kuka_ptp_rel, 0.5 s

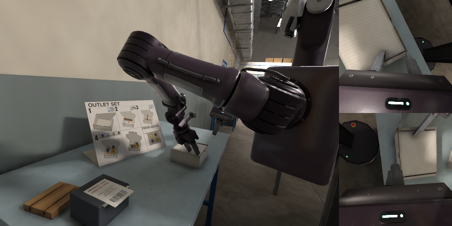R joints 127 65 -119 130 -59 22 -132, 389 -146 155, 5 42 -91, 92 33 20, 0. L joints 111 32 -124 110 -33 26 -105, 411 -10 82, -17 -52 -84, -98 19 8, 46. Torso joints 739. Base. Camera -32 621 391, 69 -70 -18, -70 -71 8

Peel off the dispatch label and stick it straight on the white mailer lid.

R: PTP_REL {A1 0.10, A2 0.15, A3 0.06, A4 0.23, A5 -0.08, A6 -0.02, A7 0.10}
L: PTP_REL {A1 6.43, A2 0.98, A3 4.65, A4 2.98, A5 -6.00, A6 2.26, A7 17.04}
L: GRIP(29.8)
